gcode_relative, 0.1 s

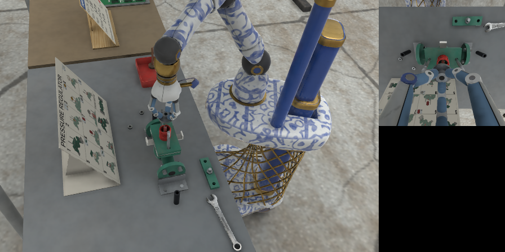R 352 350 245, 0 -1 -100, 10 99 -1, 19, tips 0 -17 146, 14 8 146, -17 9 146. Base. Camera 222 1095 1063, 4 -65 -76, -99 -14 7

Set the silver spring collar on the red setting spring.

G91 G1 X0.3 Y1.0 Z-6.2 A0.0 B0.0 C0.0 S4.2
